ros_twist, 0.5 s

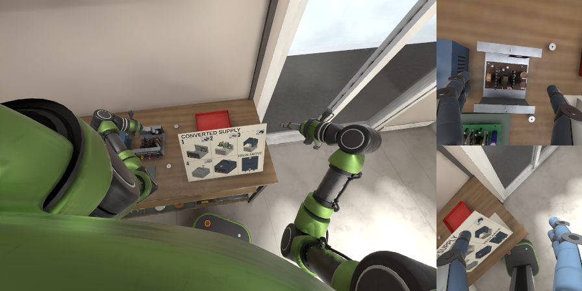R 522 -161 1239, 42 6 -91, -18 -97 -14, 126, tips 0 -75 146, 12 74 147, -12 74 147. L 423 567 1004, 26 5 -96, 43 -90 7, 126, tips 0 74 145, 12 -73 147, -12 -73 146. Base. Camera 93 22 1824, 43 15 -89, 33 -94 0

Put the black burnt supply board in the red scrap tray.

right_twist: {linear: {x: 0.000, y: 0.000, z: 0.000}, angular: {x: 0.00, y: 0.00, z: 0.00}}
right_gripper: {position: 0.126}
right_thumb: {thumb_x: 0.000, thumb_y: 0.000, thumb_z: 0.000}
right_index: {index_x: 0.000, index_y: 0.000, index_z: 0.000}
right_middle: {middle_x: 0.000, middle_y: 0.000, middle_z: 0.000}
left_twist: {linear: {x: 0.000, y: -0.002, z: -0.115}, angular: {x: 0.00, y: 0.00, z: -0.02}}
left_gripper: {position: 0.126}
left_thumb: {thumb_x: 0.000, thumb_y: 0.000, thumb_z: 0.000}
left_index: {index_x: 0.000, index_y: 0.000, index_z: 0.000}
left_middle: {middle_x: 0.000, middle_y: 0.000, middle_z: 0.000}
cmd_vel: {linear: {x: 0.000, y: 0.000}, angular: {z: 0.000}}
